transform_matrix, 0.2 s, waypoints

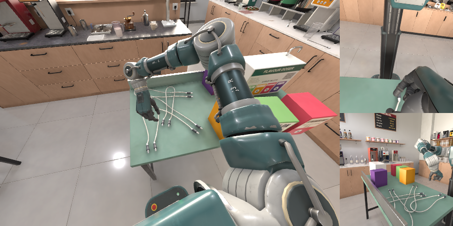R 442 -104 165, -20 -39 -90, -86 51 -3, 14, tips 15 26 124, 15 67 125, 6 44 74, -10 40 66, -22 39 60. Base. Camera 123 -32 611, 56 -24 -80, -40 -92 0
matrix: -0.472 -0.858 -0.201 0.442 -0.764 0.512 -0.392 -0.104 0.440 -0.031 -0.898 0.165; gripper: 0.014; thumb: 0.015 0.026 0.124; index: 0.015 0.067 0.125; middle: 0.006 0.044 0.074; ring: -0.010 0.040 0.066; little: -0.022 0.039 0.060
base: 0.000 0.000 0.000

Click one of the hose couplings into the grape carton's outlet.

matrix: -0.636 -0.704 -0.317 0.432 -0.611 0.710 -0.351 -0.099 0.472 -0.030 -0.881 0.151; thumb: 0.015 0.027 0.124; index: 0.016 0.068 0.125; ring: -0.010 0.041 0.066; little: -0.021 0.039 0.060
